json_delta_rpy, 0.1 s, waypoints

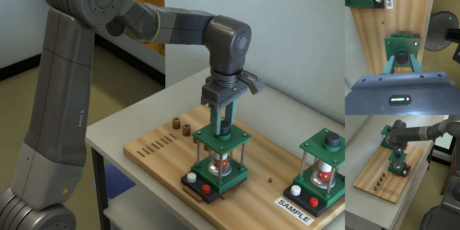R 547 -7 202, -1 0 -100, -99 -10 1, 41. Base. Camera -182 -663 946, 53 60 -59, 75 -66 0

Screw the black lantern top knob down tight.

{"arm": {"position": {"x": 0.5, "y": 0.3, "z": 0.5}, "rotation": {"roll": 0.3, "pitch": -0.3, "yaw": 28.8}}, "base": {"forward": 0.6, "left": -0.6, "turn_left": 0.1}}
